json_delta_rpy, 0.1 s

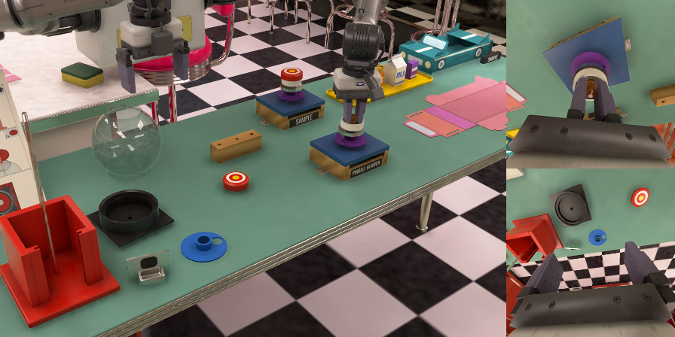R 514 -223 303, 0 0 -100, 0 100 0, 94. L 571 236 125, 0 0 -100, -53 -85 0, 16. Camera 1430 -679 731, -69 51 -52, 59 81 2

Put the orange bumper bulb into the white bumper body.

{"left": {"rotation": {"roll": 0.0, "pitch": 0.0, "yaw": 0.2}, "grip": 0.33}}
